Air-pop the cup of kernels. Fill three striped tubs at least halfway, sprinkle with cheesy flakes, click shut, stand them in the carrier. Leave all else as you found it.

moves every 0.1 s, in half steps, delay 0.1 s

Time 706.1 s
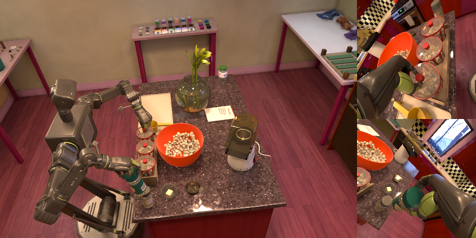C542 R429754448521598500594480526057t515510624i524582625m506582625r490543556l478541551e348757405 L429799566500600500436500577008t515470624i515437625m507455562r490457556l478458551e390777652

L498498501t502483495i503516495
hold
L498502501
L500506502t502484495i502515495
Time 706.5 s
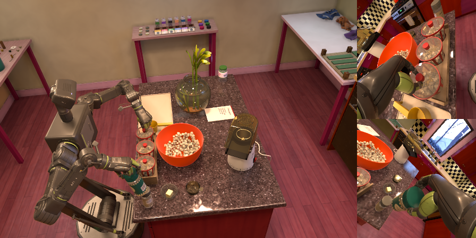C542 R429754448521598500594480526057t515510624i524582625m506582625r490543556l478541551e348757405 L429800566500600500436500577008t515469624i516437625m507455562r490457556l478458551e390777652

L500508502t501485496i501514496
L498508501t501486496i501513496
L498506501t502487496i502512496
L498506501t502489497i502511497
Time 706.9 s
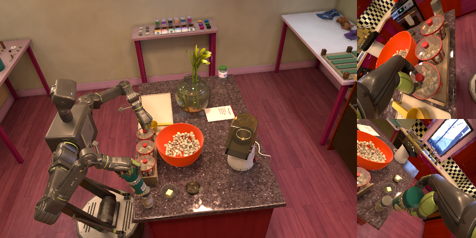C542 R429754448521598500594480526057t515510624i524582625m506582625r490543556l478541551e348757405 L430802566500600500436500577008t515469624i515437625m507455562r490457556l478458551e389778653

L498498501t501492498i501508498
hold
L498498501
Rt502533494
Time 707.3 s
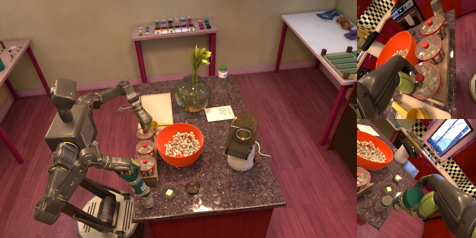C542 R429754448521598500594480526057t515510624i524582625m506582625r490543556l478541551e348757405 L430802566500600500436500577008t515470624i515437625m507455562r490457556l478458551e389778652

hold
hold
Lt501495499i501505499
Rt503534493m500483496 Lt500499500i500501500
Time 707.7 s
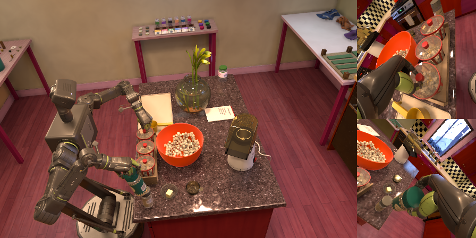C542 R429754448521598500594480526057t515510624i524582625m506582625r490543556l478541551e348757405 L430801566500600500436500577009t515470624i515437625m507455562r490457556l478458551e389778652

Lt500502500i500498500
Lt500504500i500496500
Rt502535492i498483498m500482495 Lt500509500i500492500m500500502r500501502l500501501
Lm500501506l500501503
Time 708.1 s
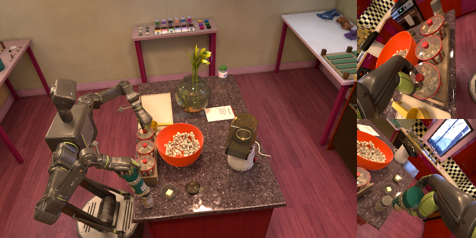C542 R429754448521598500594480526057t515510624i524582625m506581625r490543556l478541551e348757405 L430801566500600500436500577013t515473625i515434625m507455562r490457556l478458551e389778653

Lt500505500r500502506l500501503
Lt500501500m500500506r500501504l501501506
Lm500500506
Rt502534493i498484498m500483496 Lr500500502l501501504
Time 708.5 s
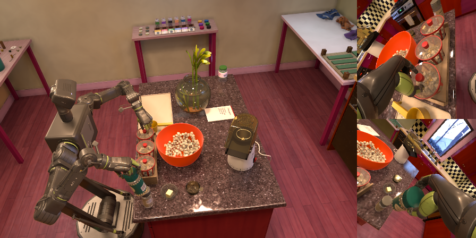C542 R429754448521598500594480526057t515510624i524582625m506582625r490543556l478541551e348757405 L430801566500600500436500577022t515479625i515428626m507456569r490459561l478460556e389778653

Lm500500504r500500502l500500502
Lr500500502
Lr500500502l500500501
Rt502533493 Lr500500502
hold
L498492501r500500501
